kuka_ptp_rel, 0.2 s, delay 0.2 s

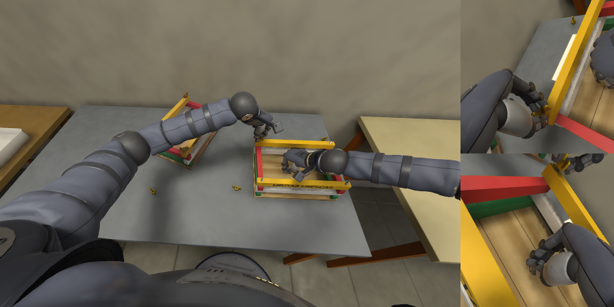R joints 81 47 -116 106 41 -30 50, 505 -142 28, 1 1 -100, 78 62 1, 0, tips 14 43 123, 23 49 125, 6 50 125, -10 43 56, -22 42 51. L joints 58 19 -65 94 40 -73 35, 569 -15 132, 0 1 -100, -86 50 1, 8, tips 14 -33 125, 24 -56 126, 6 -55 125, -10 -41 59, -22 -40 54. Torso joints 742. Base. Camera 117 14 625, 58 11 -81, 18 -98 0

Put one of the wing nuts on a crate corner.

R: GRIP(0.3)
L: PTP_REL {A1 -0.22, A2 -0.04, A3 -0.12, A4 -0.22, A5 -0.21, A6 0.31, A7 -0.04}
L: GRIP(0.0)
L: SET_thumb({thumb_x 0.0, thumb_y -1.0, thumb_z -1.0})
L: SET_ring({ring_x 0.0, ring_y -0.2, ring_z -1.9})
L: SET_little({little_x -0.4, little_y -1.0, little_z -2.0})
